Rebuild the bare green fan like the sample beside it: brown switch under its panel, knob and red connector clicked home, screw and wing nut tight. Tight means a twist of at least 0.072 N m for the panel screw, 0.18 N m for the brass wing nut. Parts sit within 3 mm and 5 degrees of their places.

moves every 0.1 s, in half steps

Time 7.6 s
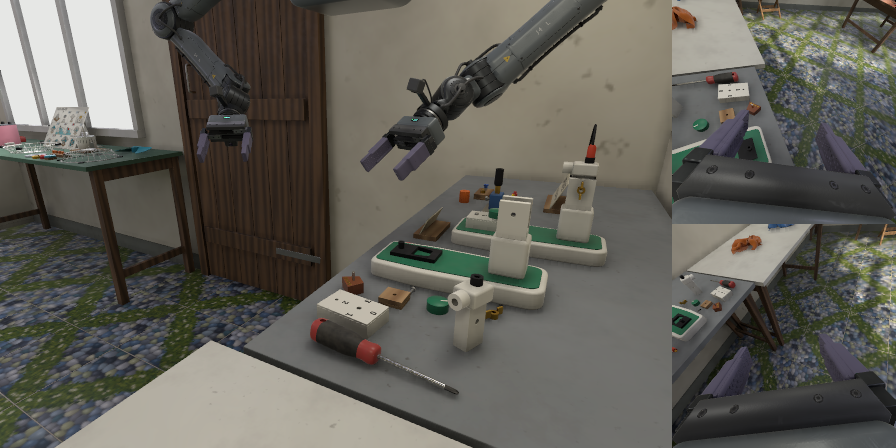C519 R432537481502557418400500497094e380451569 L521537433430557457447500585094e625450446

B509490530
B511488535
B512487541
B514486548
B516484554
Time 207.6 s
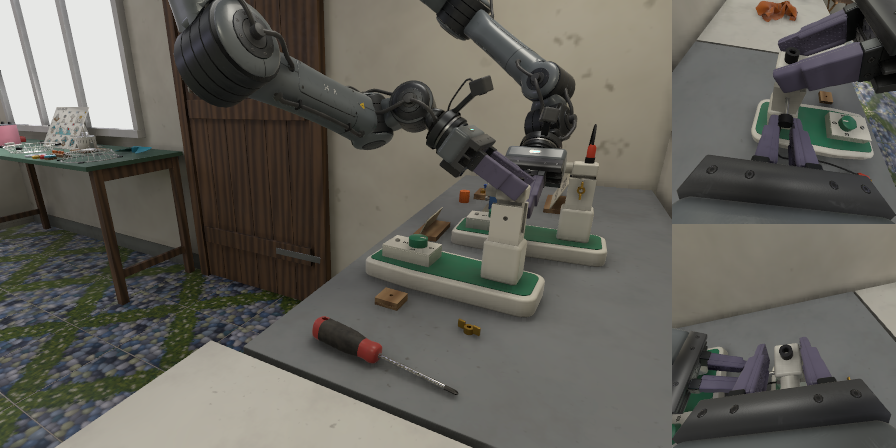C519 R571538391569554452445497417044e469491372 L575550404452558435419499559018e574460499

L488498484
L485498481
L484500480
R500500500500500500500 L498500501500500500500
L500498503498500501500
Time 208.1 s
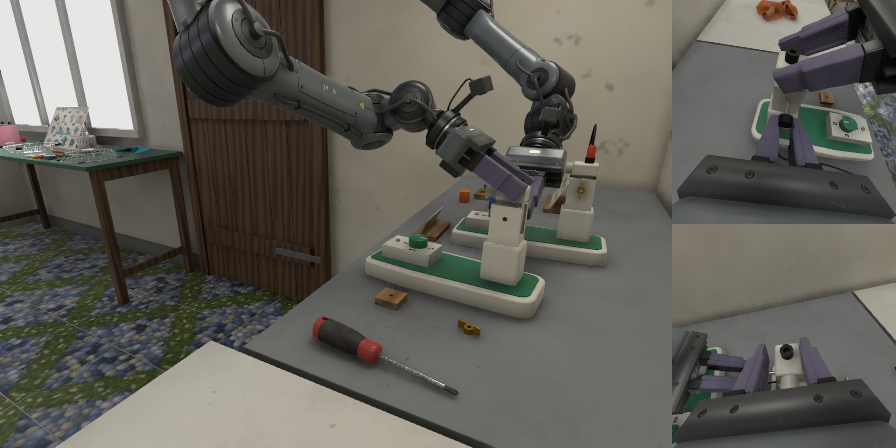C519 R570538390569554452444497417043e469491372 L574550404452559435419499559018e574460499

hold
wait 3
L497500500
L494500502498504501500
L493500501
hold
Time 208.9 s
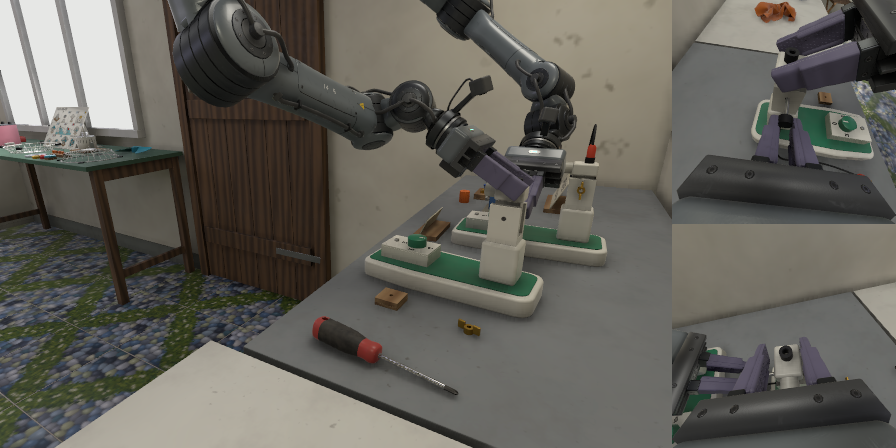C519 R570538390569554452444497417044e469491372 L574550404451558435420499560018e574460499

L494502499500502500500
L496502498
L498502497
L499500496
hold
L498496497
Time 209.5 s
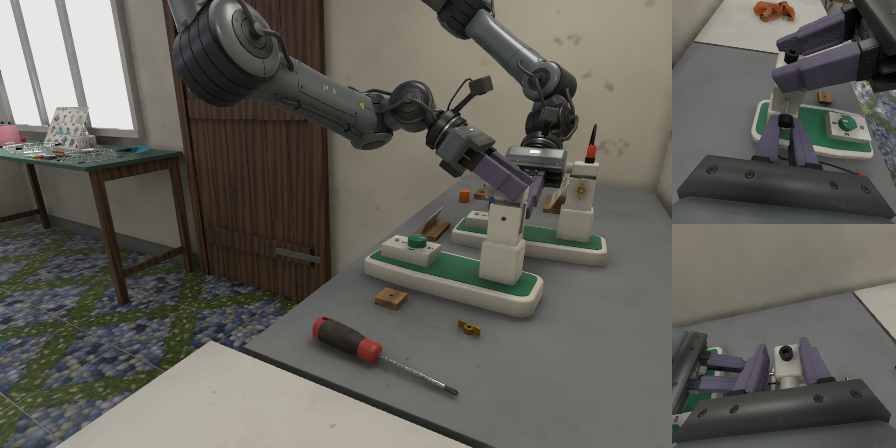C519 R570538391569554452444497417044e469490372 L574550404450558435420499561018e574460498

L496496498
L494496499
L493498501
L493500501
L493502501
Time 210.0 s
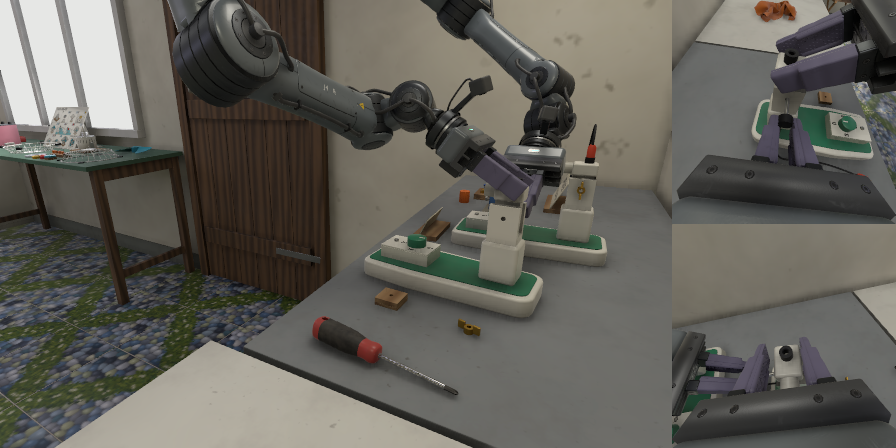C519 R570538390569554452444497417044e469491372 L574550404451558435420500560018e574460500

L494504499
L494506499
L498506497
L498504497
L496500495
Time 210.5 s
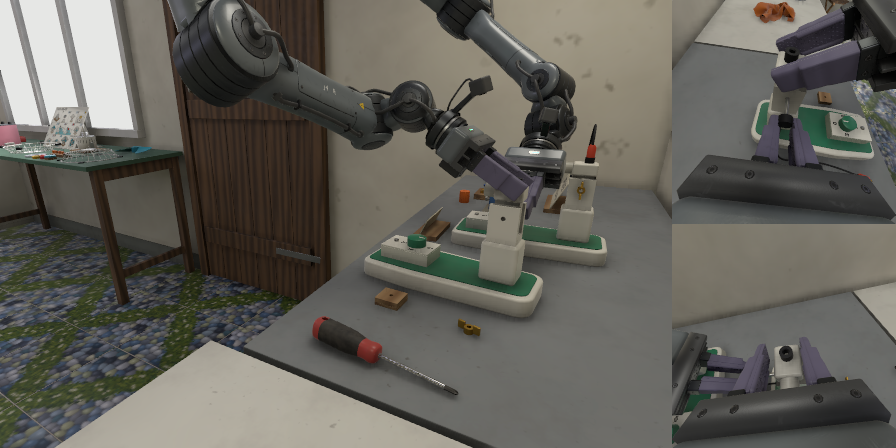C519 R570538390569554452444497417044e469490372 L574551404450557435420499560018e574460498

L492498493
L490498490
L489498486
L486500483
L485500481
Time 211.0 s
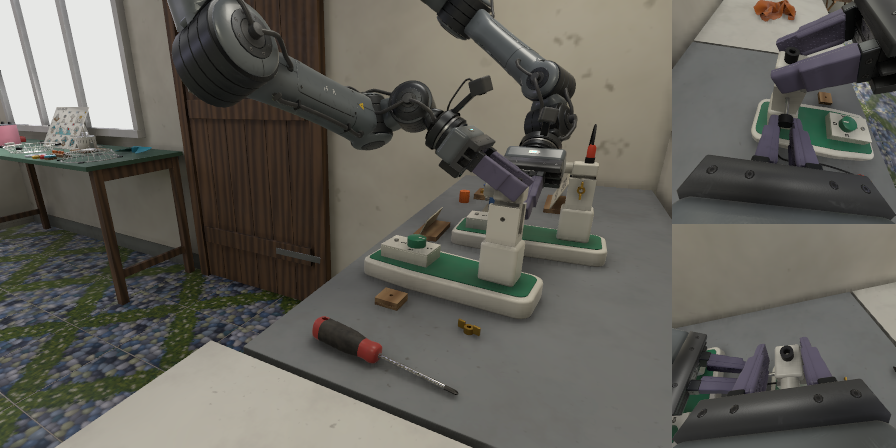C519 R570538390569554451444496417045e469490372 L574550403451558435420499560018e574460498

R500500500500500500500 L500500500500500500500
L498500501
L498500501498500501500
R500500500
hold
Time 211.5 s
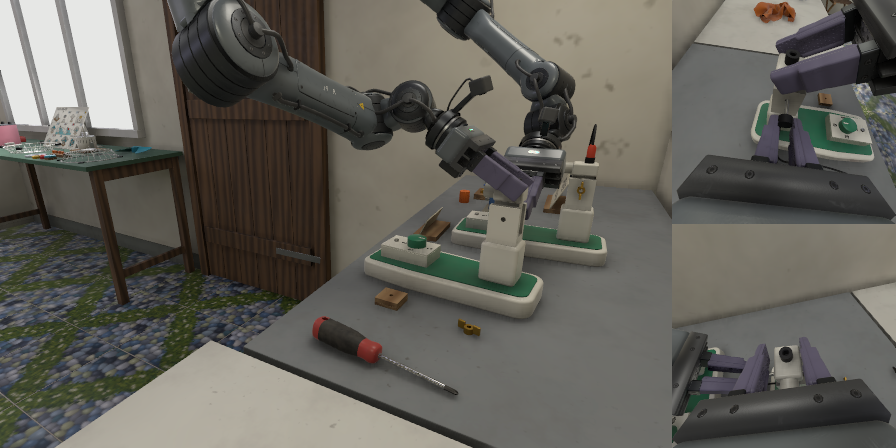C519 R570538390569554451444496417043e469491372 L573550403451558435420499560018e574460498

hold
L500500503500500500510
L500500503500502500506
hold
L498500501
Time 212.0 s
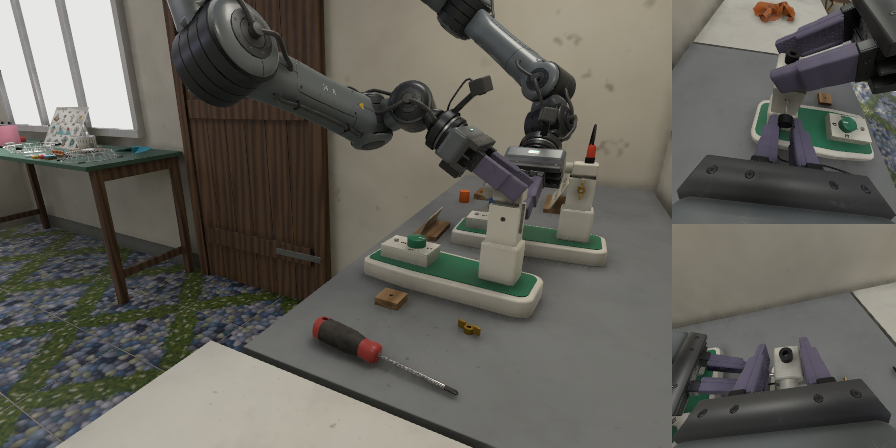C519 R570538390569554451444496417043e469490372 L573550403450558435420499561024e574460498

hold
hold
L502500499
L502500499500502500500
hold
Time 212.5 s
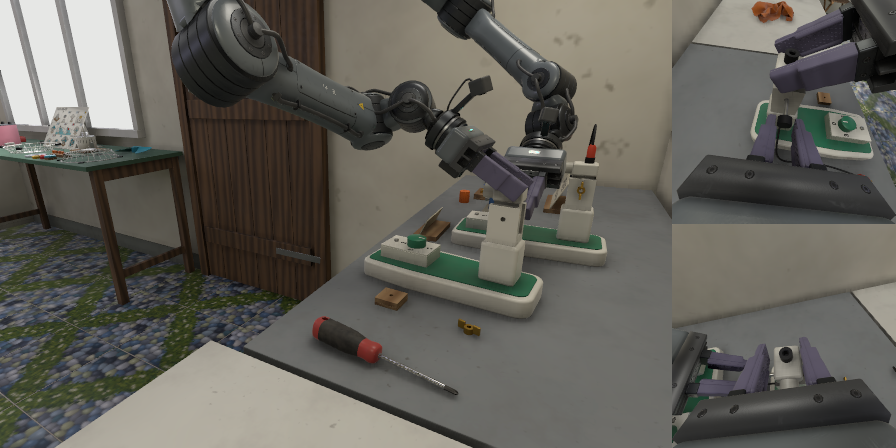C519 R570538390569554451444496417043e469490372 L573550403450558436421499561024e574460498

hold
hold
L500500500500500500493
hold
hold
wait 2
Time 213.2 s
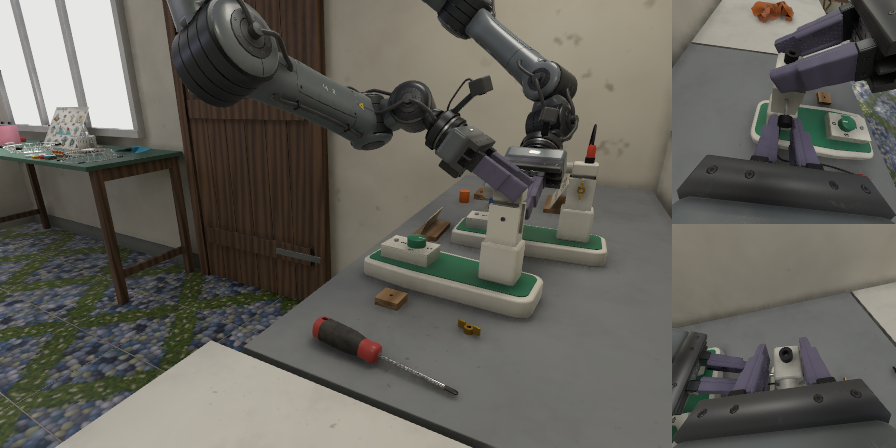C519 R570538390569554451444496417043e469490372 L573550403450558436421499561019e574460497

L501498502505500496500
L500496503508500494500
L498496501
L498498497502500499500
L496500495
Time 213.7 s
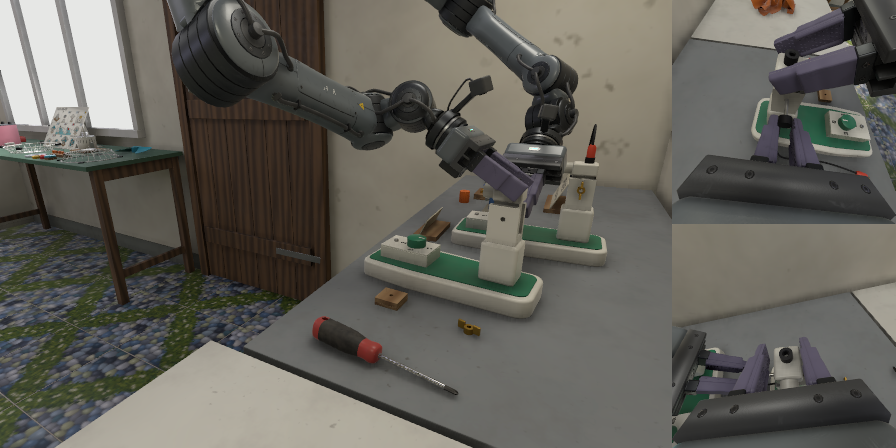C519 R570538390569554451444496417043e469490372 L573550403452562438421499561019e575459498

L496500495
L498500497
L498500497
L498500497
L496500495
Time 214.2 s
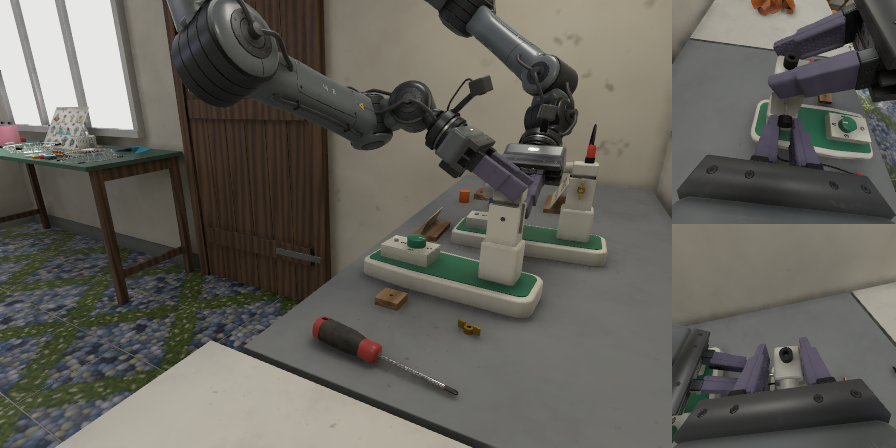C519 R570538390569554451444496417043e469490372 L573550402452562438421500561019e575459498

L496500495
L496500495
L495500494
L494500492
L492500493
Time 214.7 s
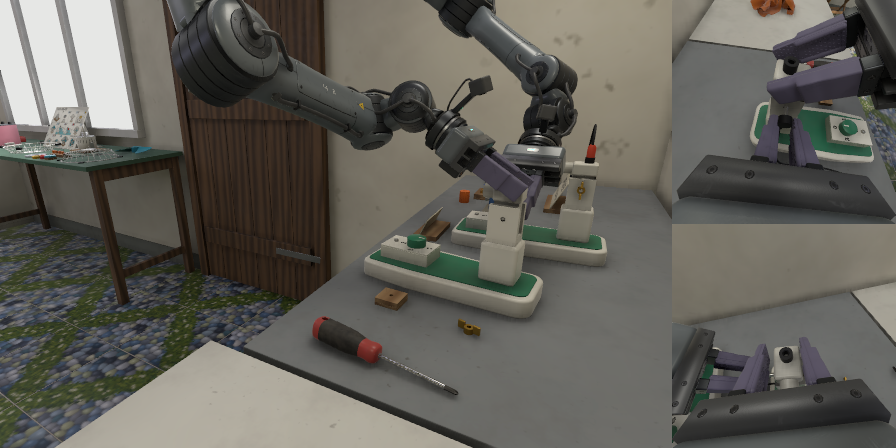C519 R570538390569554451444496417043e469490372 L571550400451562438421499561019e574459497

L493500495
L493500495
L492500493
L494500492
L494502492
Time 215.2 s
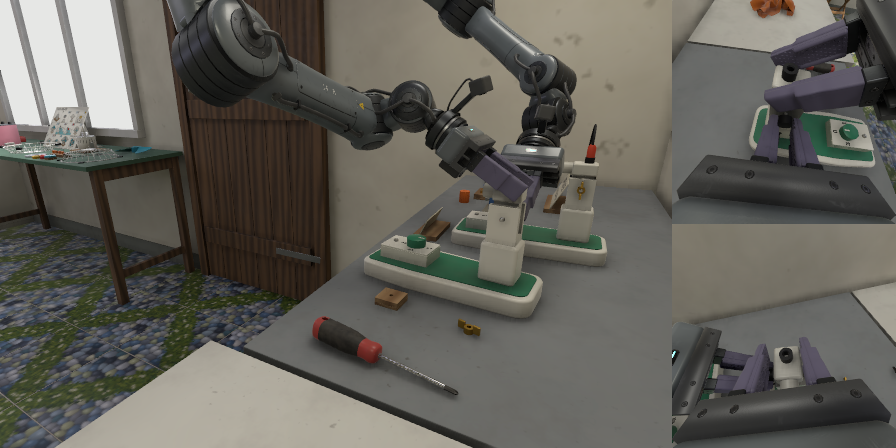C519 R570538390569554451444496417043e469490372 L570550399452562438421500561019e574460496

L495502494
L496500495
L496500498
hold
hold
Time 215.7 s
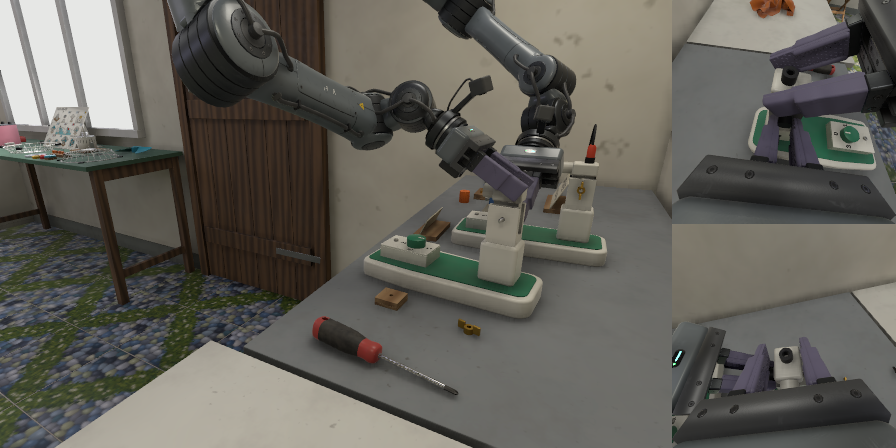C519 R570538390569554451444496417043e469490372 L569550398452562438421500561019e574460495

hold
R500500500500500500504 L499500498500500500490
hold
hold
hold
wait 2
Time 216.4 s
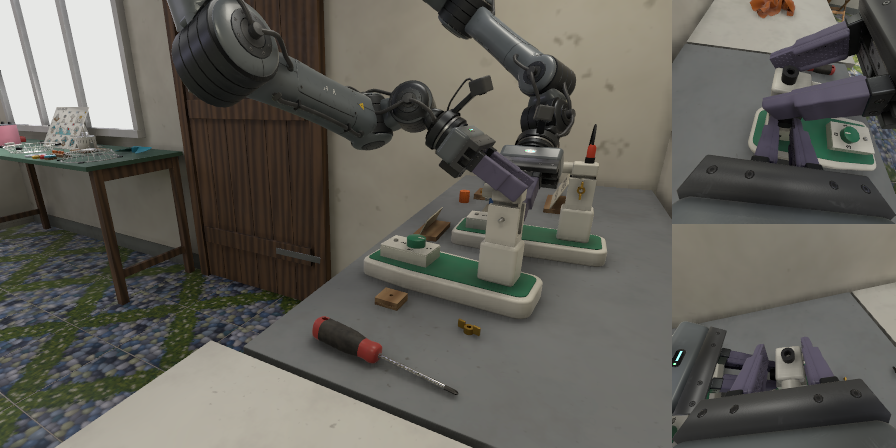C519 R570538390569554451444496417047e469490372 L569550397452562438421500561018e574460495

R498496501
R494480505
R489462506500498500500
R487446506501488502500
R486442501502478503500
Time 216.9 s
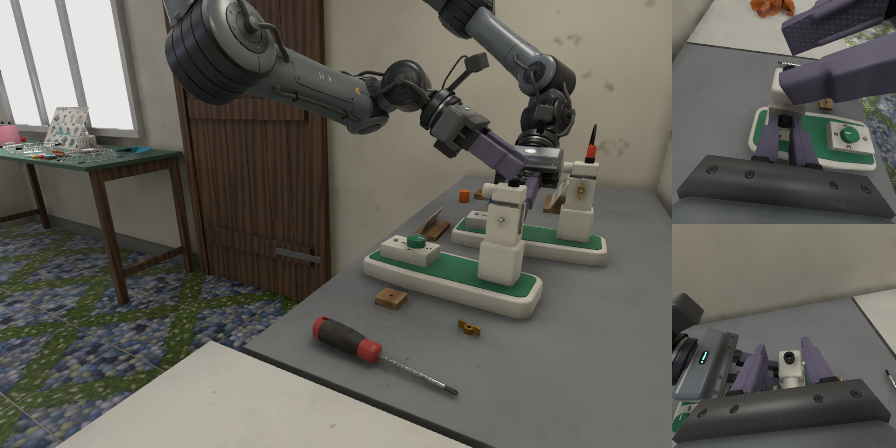C519 R567528391571555456449497414047e469490368 L569550397452562438421500561018e574460495

R489452496502472503500
R495464494504466505497e465470408
R497470492504464505500e453464405
R494476492502464506500
R491482495504462505500
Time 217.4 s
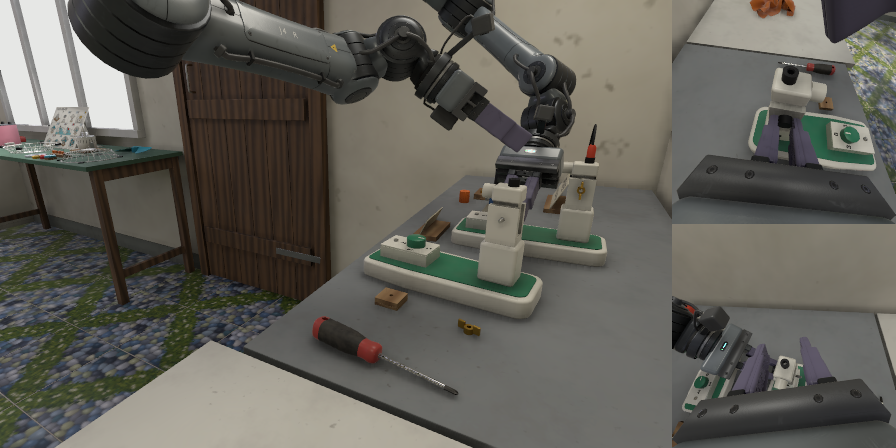C519 R566520389578559478475497403044e458482346 L569550397452562438421500561018e574460495

R491488495504462505500
R489494493502462506500
R489500496502462506497
R487506493503462510500
R483514485502468516500
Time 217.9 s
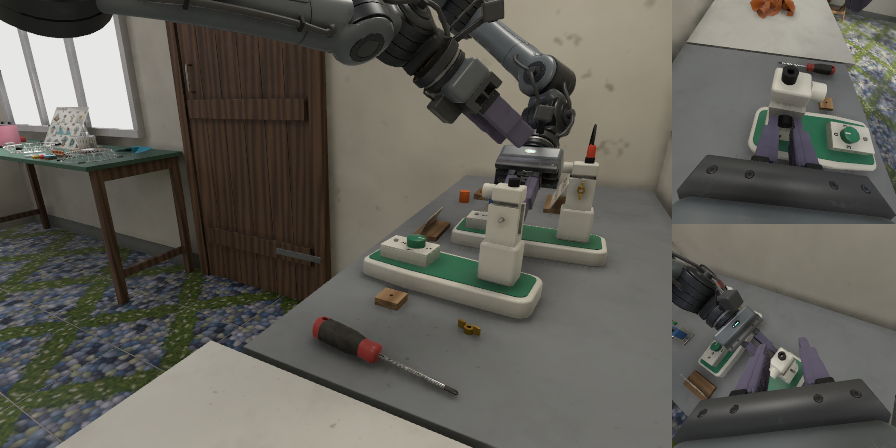C519 R563518388577563507511498401041e446475334 L569550397452562438421500561018e574460495

R479528476500478523500
R475538471500492528497
R479540471500510528500
R483538475500522526500
R485534478500528526500
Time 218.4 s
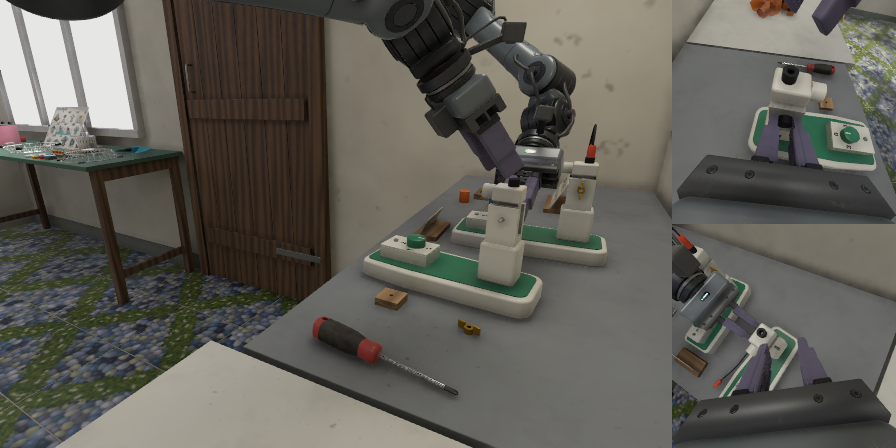C519 R557528380559581506509501400038e449472332 L569550397452562438421500561018e574460495

R487532480500530523500
R488534482499530521500
R485536484502530522497
R488536484503530520497
R486540486503530520500
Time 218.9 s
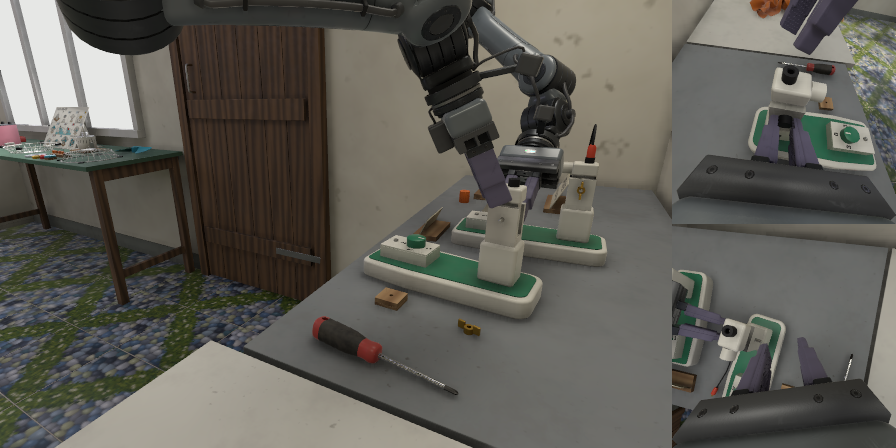C519 R554536375543590494483502401038e457478339 L569550397452562438421500561018e574460495

R486542486503530520500
R486546486505530519500
R486548486508532519500
R484552487508532519500
R486558488509530518500e519516534
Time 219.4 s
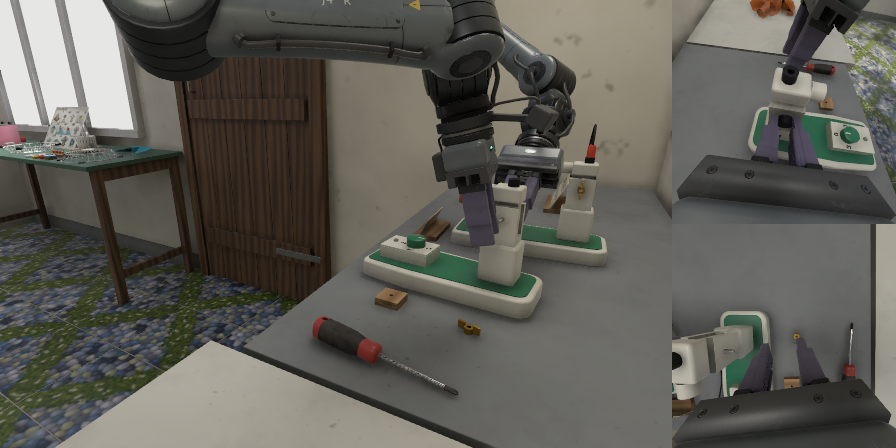C519 R550551371521597490452501412035e463483349 L569550397452562438421500561018e574460495

R486564486509530518500e516512530
R487568487511530517500
R488570489512530516500
R487568490511528514500
R488560492510524513500
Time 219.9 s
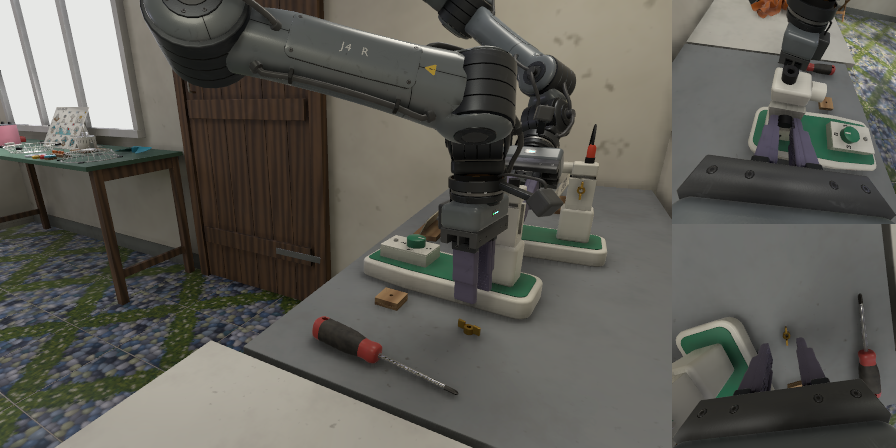C519 R546570368503600497430501429035e468485356 L569550397452562438421500561018e574460495

R493542495506518508500
R496524495504510505500
R499510498
hold
hold
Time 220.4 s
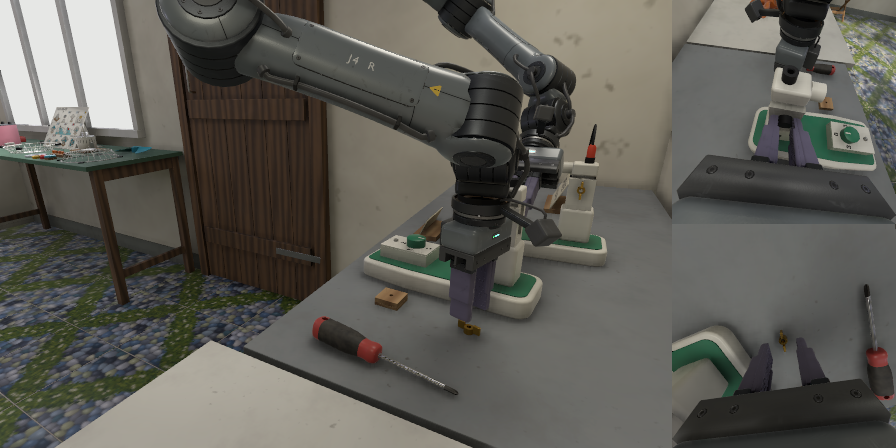C519 R545575367500600500425500434035e471485358 L569550397452562438421500561018e574460495

R500510500
R501522502500500500494
R503530500
R503532500500500500492
R500524500
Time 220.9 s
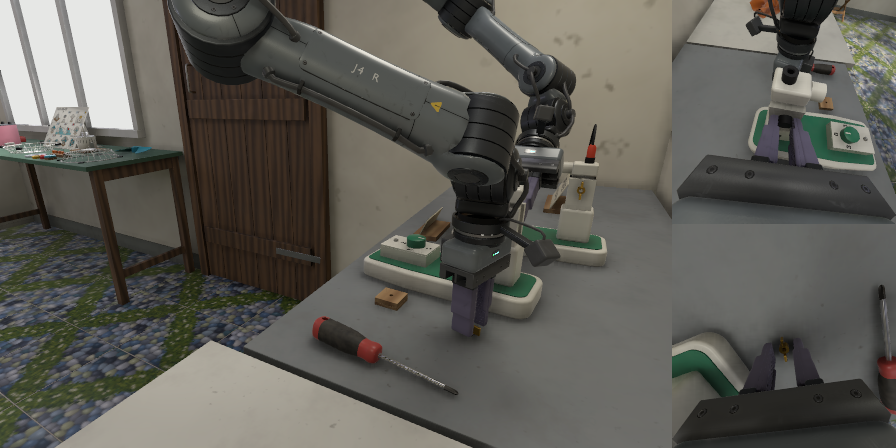C519 R546581367500600500425500434027e473484359 L569550397452562438421500561018e574460495

R498514501
hold
R501502502
R501500502500500500473
R500500500
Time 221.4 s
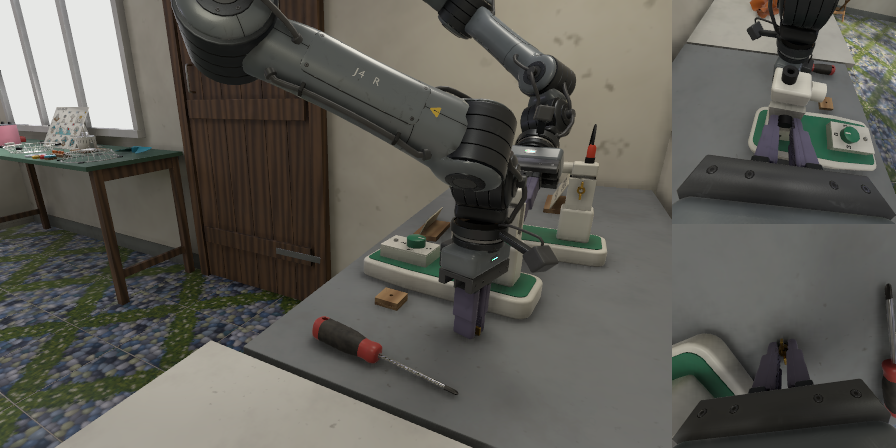C519 R546582367500600500425500434013e474484359 L569550397452562438421500561018e574460495

hold
hold
R500496500
R500480500
R500464500499498498500
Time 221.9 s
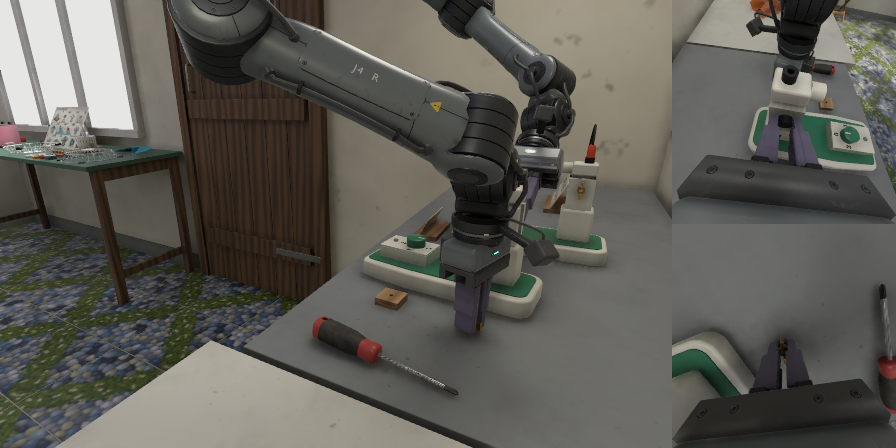C519 R546579367500600500425500434013e473484358 L569550397452562438421500561018e574460495

R502454499495490494500
R503454500493482491500
R504466499487478487500
R507482499485474484500
R508490501485470481500
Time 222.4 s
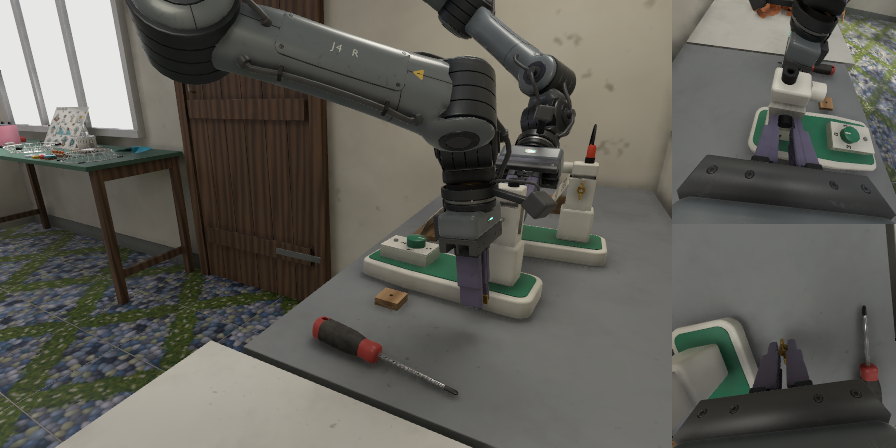C519 R547571367511599492437500422013e466484352 L569550397452562438421500561018e574460495

R508490501487470480500
R508490501487472480500
R508490501487472480500
R510490503488470479500e476480463
R508488504490470477500
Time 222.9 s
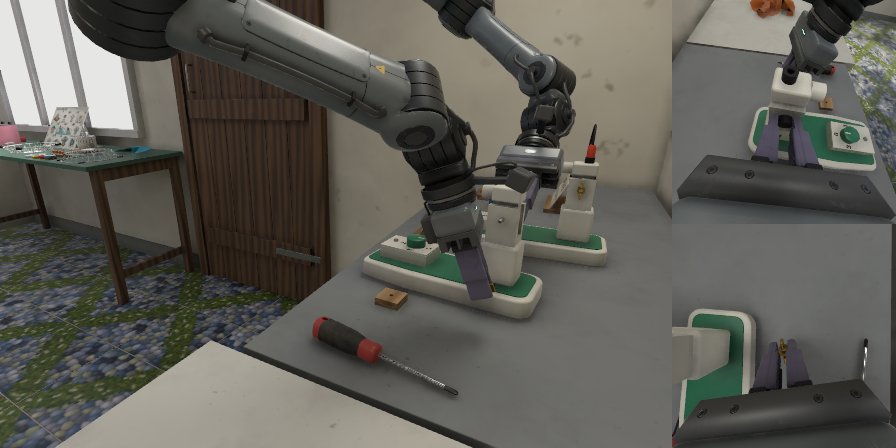C519 R550568368535593486464499407013e459479342 L569550397452562438421500561018e574460495

R508488504490472477500
R510488503491472476500
R510488503493470478500
R508488504493470478500
R509486505494472477500
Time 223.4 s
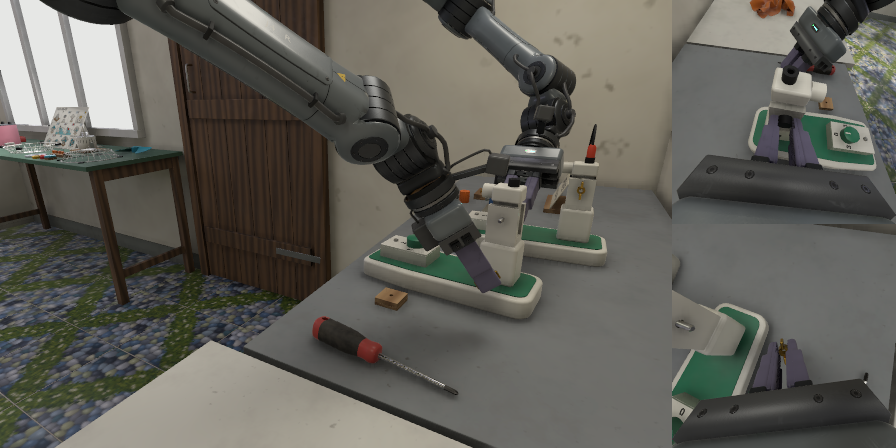C519 R552564369557582492491496400013e455473333 L569550397452562438421500561018e574460495

R507486509496472475500
R508488507497472474500
R508488507499472476500
R506486508499472476500
R506486511500470474500
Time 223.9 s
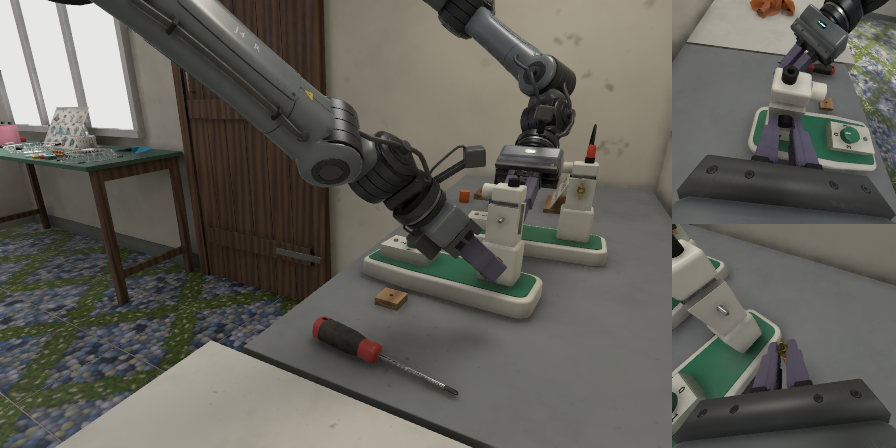C519 R554560371575566509517493402013e452470330 L569550397452562438421500561018e574460495

R505486509501470476500
R505486506504472476500
R505486509504472476500
R504486512504472476500
R506484511506472475500
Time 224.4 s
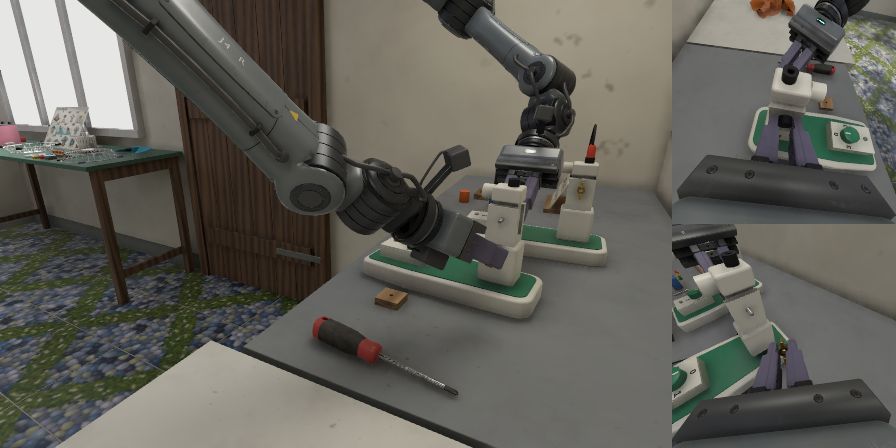C519 R555557374582547532541490409013e451469329 L569550397452562438421500561018e574460495

R503486510509472475500
R502486512510472477500
R502486512510470477500
R502484509511470479500
R500484510512472480500
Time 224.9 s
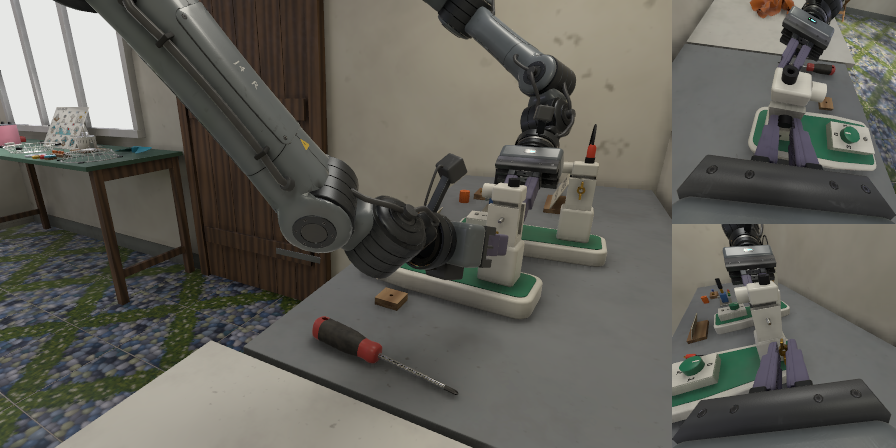C519 R556553376578525558562487423013e455471331 L569550397452562438421500561018e574460495

R499484511514472479500
R499484511514472479500
R499484508515474480500
R499486508514476482500
R498490507510482487500
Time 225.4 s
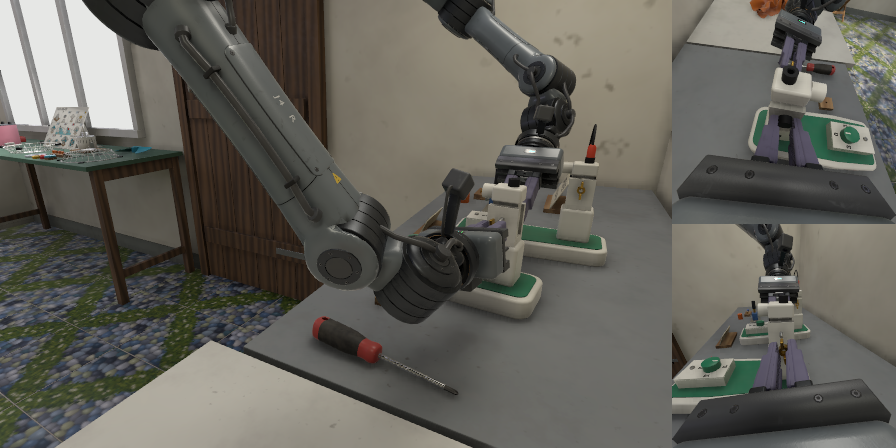C519 R555549379564503577576483438013e463477341 L569550397452562438421500561018e574460495

R498494504507488492500
hold
hold
hold
R510500515
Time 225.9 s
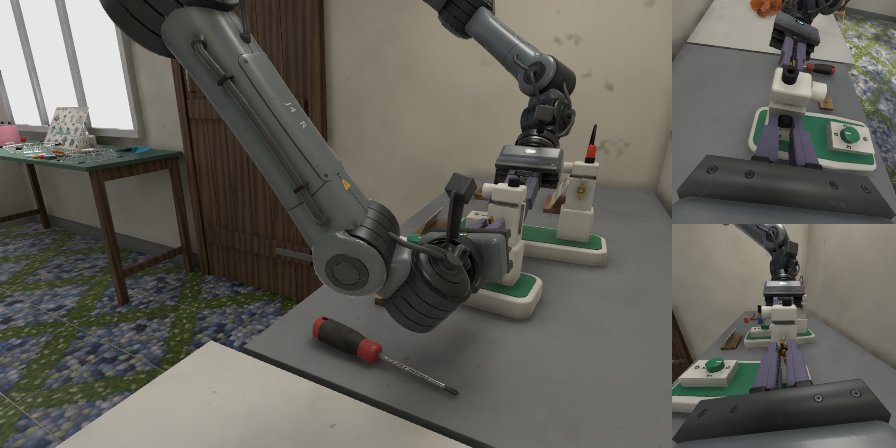C519 R555548379561500579578483440013e466479344 L569550397452562438421500561018e574460495

R518500526500498500500
R519498524
R510500513
R504502505500500500500
hold
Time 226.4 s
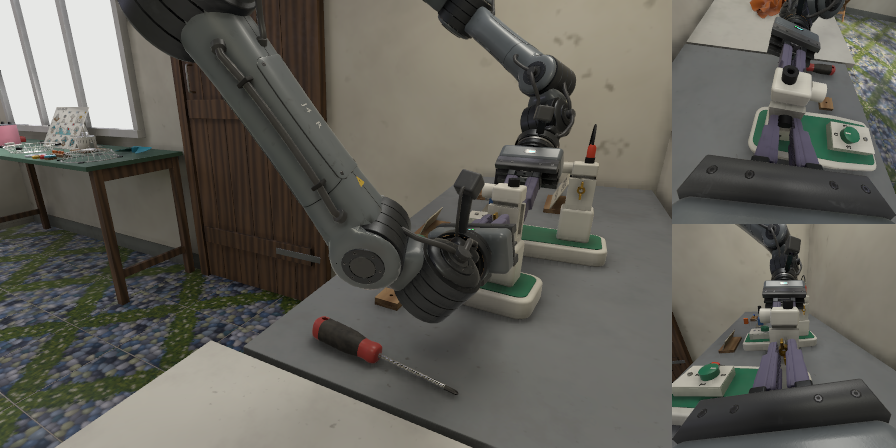C519 R559548384560500580579482441013e469479346 L569550397452562438421500561018e574460495

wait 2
R500500500
R502500503
R503500508
R506500508
R506500508
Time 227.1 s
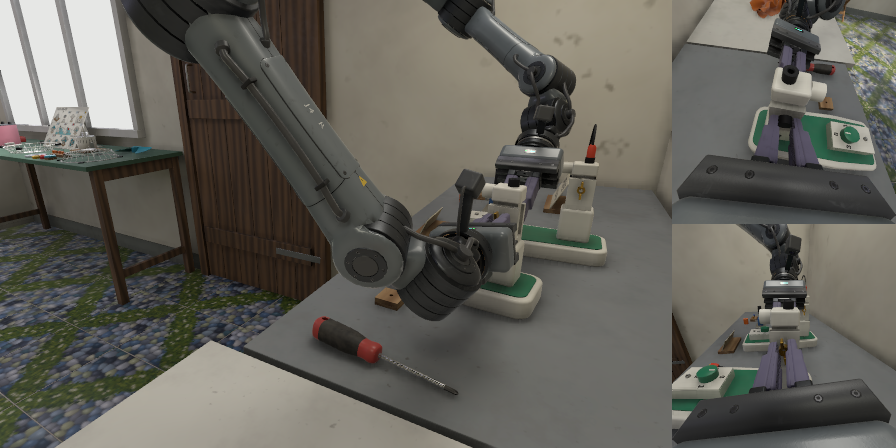C519 R559548385560500580579482441013e470479347 L569550397452562438421500561018e574460495

R506500508
R505500509
R506500508
R506500508
hold
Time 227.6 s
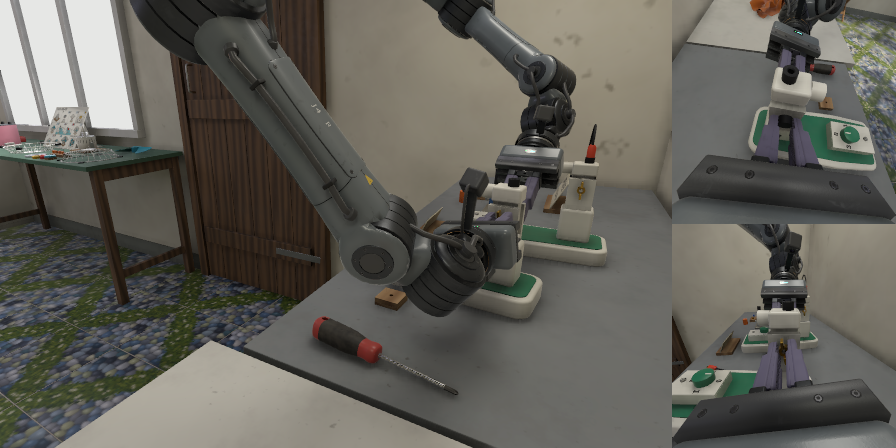C519 R561548387560500580579482441013e471480348 L569550397452562438421500561018e574460495

hold
hold
R501500502509500511500
R501500502521500527500
R501500502540500550500
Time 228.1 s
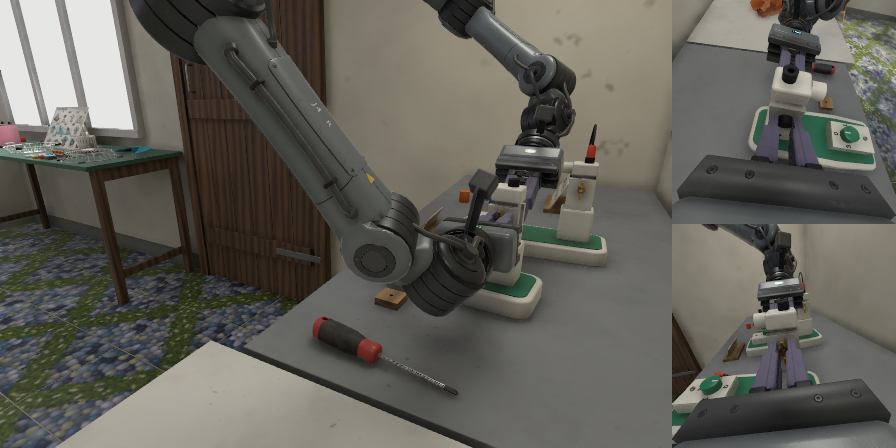C519 R561548387560500580580500440013e471480348 L569550398452562438421500561018e574460495

R501500502556500571500
R501500502562500581500
R501500502563500583500
R501500502565500582500
R501500502563500583500
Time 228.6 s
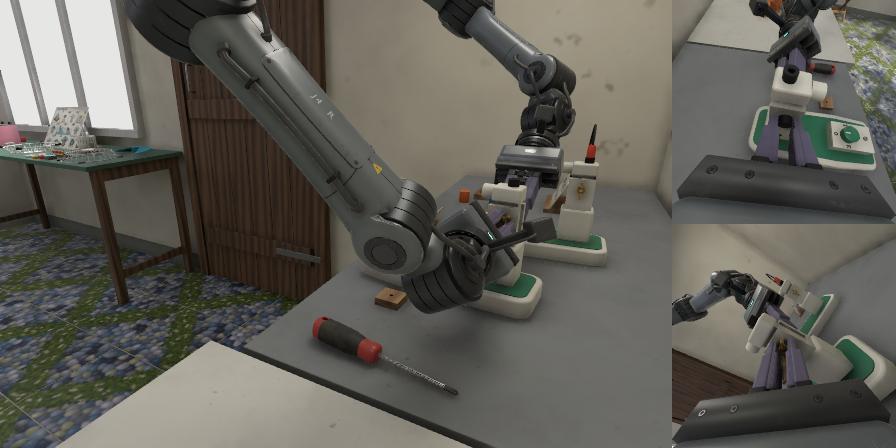C519 R561548387560499580546582466013e469480347 L569550398452562438421500561018e574460495

R501500502563500583500
R501500502563500583500
R501500502564500584500
R501500502566500583500
R501500502565500582500
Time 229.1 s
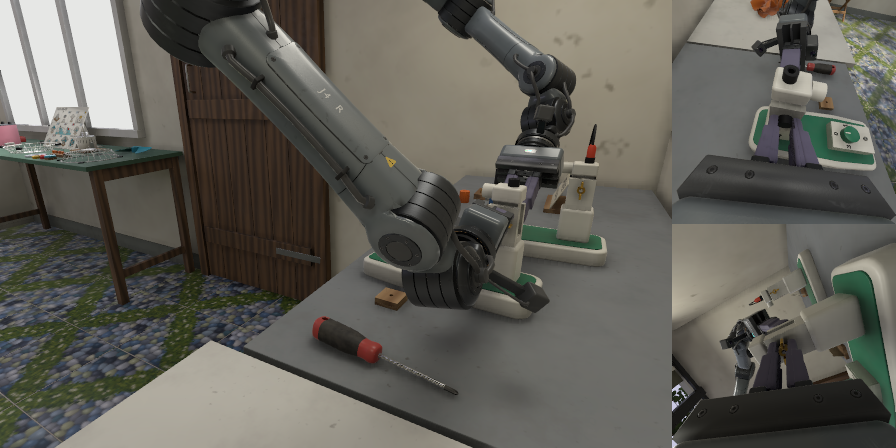C519 R561548387560499580472593522013e471480349 L569550397452562438421500561018e574460495

R501500502563500583500
R501500502563500583500e532498521
R501500502565500582500
R501502502565500582500
R501502502563500583500
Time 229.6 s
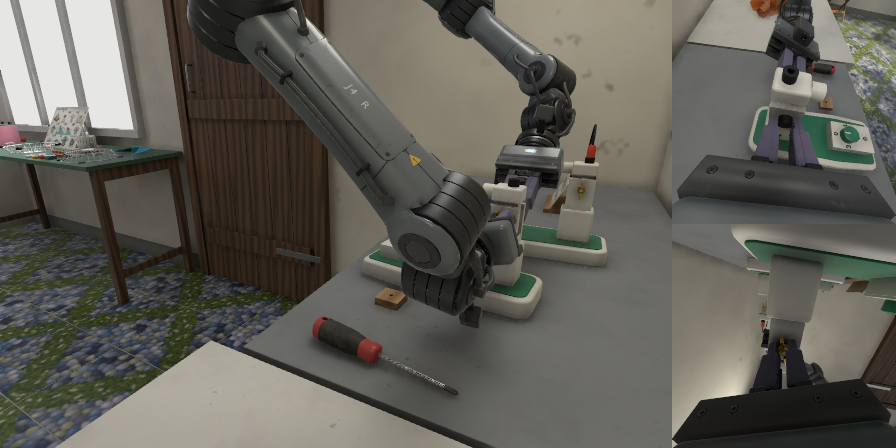C519 R561548387560499580425532557013e479479354 L569550397452562438421500561018e574460495

R501502502563500583500
R500502503563500583500
R500502503564498584500
R500502503564498584500
R500502503563500583500e509498508
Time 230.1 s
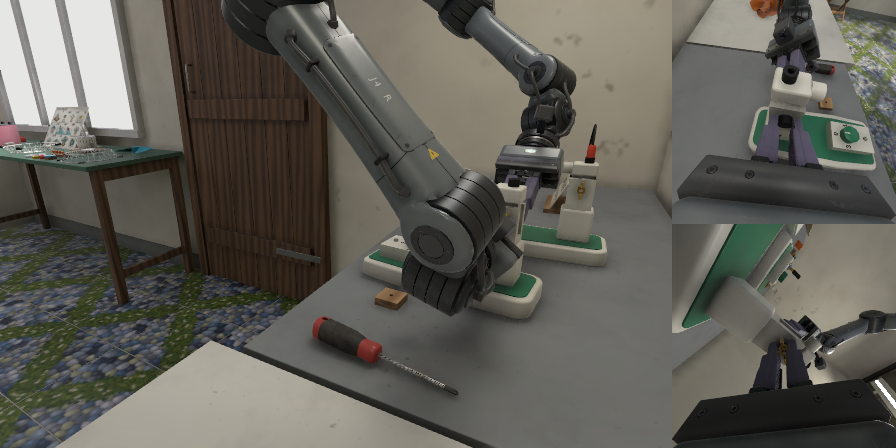C519 R561548387560500580441432544013e487477359 L569550397452562438421500561018e574460495

R500500503563500583500e496502498
R500500503565500582500
R500500503565500582500e501500502
R500500503565498582500
R500500503560498575500e501500502
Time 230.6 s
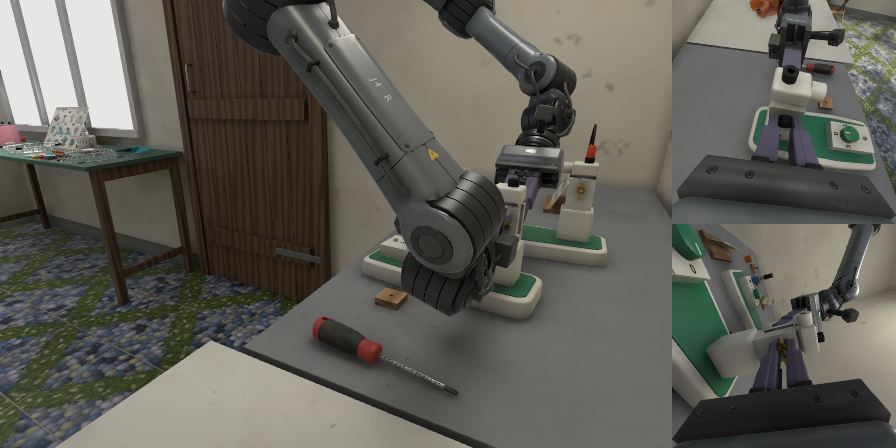C519 R561548387560499580512401490013e487477359 L569550398452562438421499561018e574460495

R501500502536500545500
R500500503512500516500
hold
hold
R501500502500500500529
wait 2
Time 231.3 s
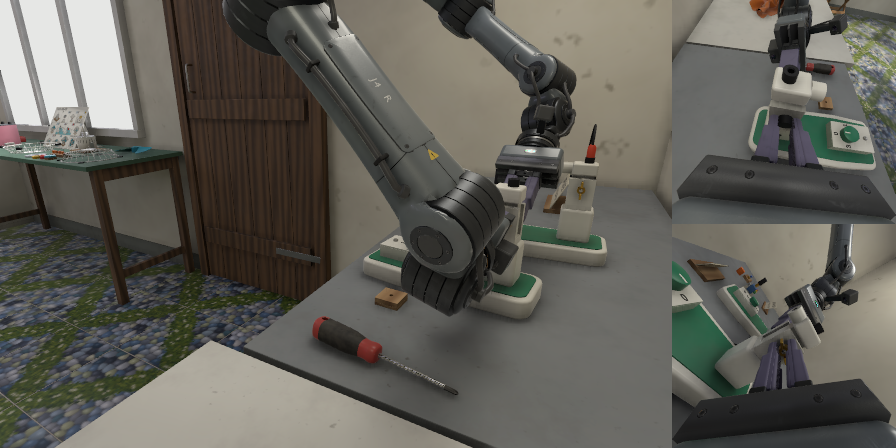C519 R561548387561500580526406480013e487477359 L569550398452562438421500561018e574460495

hold
R500500500
hold
hold
hold
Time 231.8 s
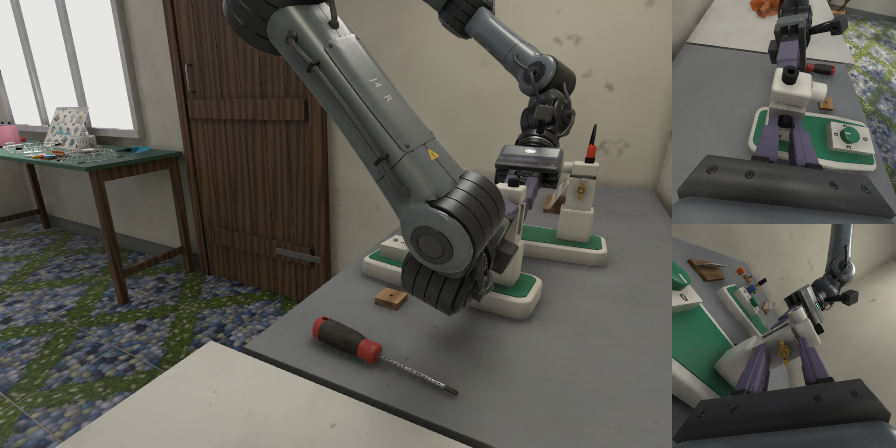C519 R561548387561499580526405480042e487477359 L569550397452562438421500561018e574460495

R500500500495500494500
R501500502485500481500
R501500502469500461500
R500500500450500437500
R499500498441500422500
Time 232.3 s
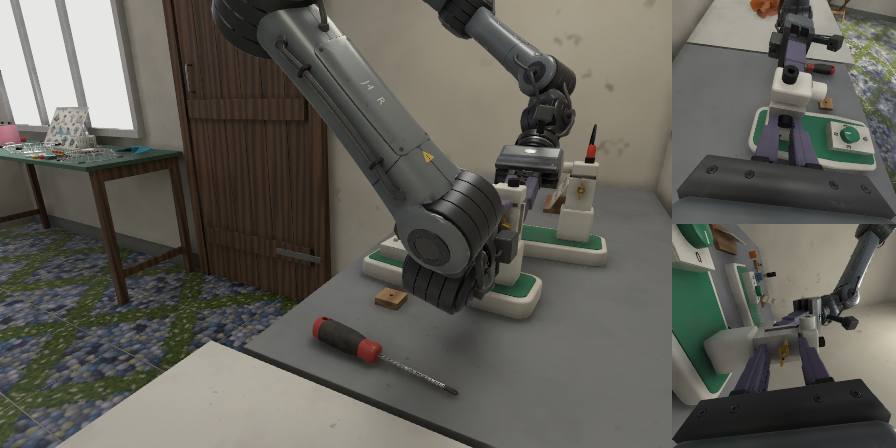C519 R561548387560500580489401508042e484478358 L569550397452562438421500561018e574460495

R499500498436500416500
R500500500434500417500
R500500500434502417500
R500500500436502416500
R500500500436500416500
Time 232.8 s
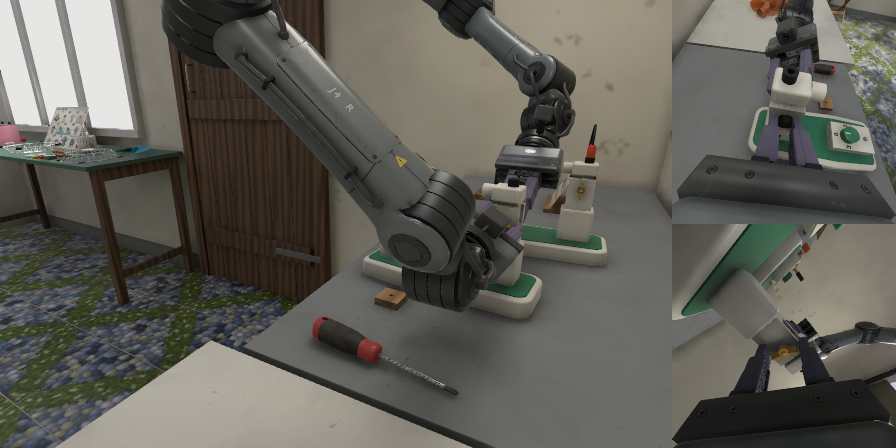C519 R561548388560499580431451552042e474480351 L569550397452562438421500561018e574460495

R500500500434500417500
R500502500435502418500
R499502498437502417500
R500500500437500417500
R500500500434500417500
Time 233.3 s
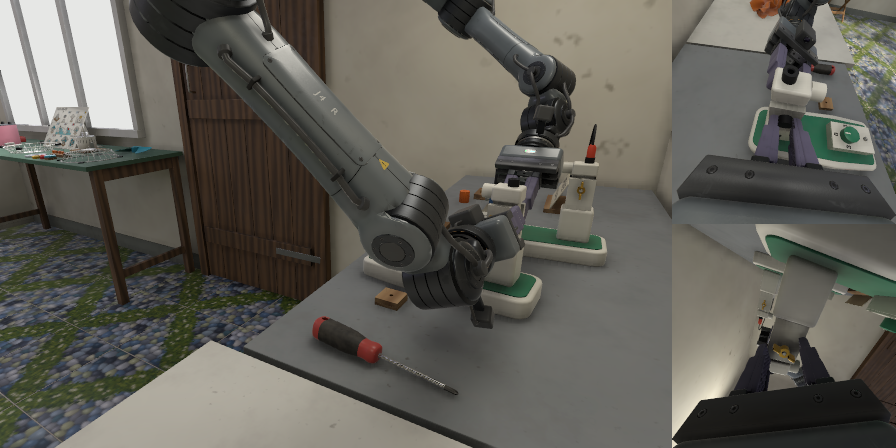C519 R561548387560500580434556550042e470480348 L569550397452562438421500561018e574460495

R500500500436500416500
R500500500436502416500
R500500500436502416500
R500500500437500417500
R502500499437500417500
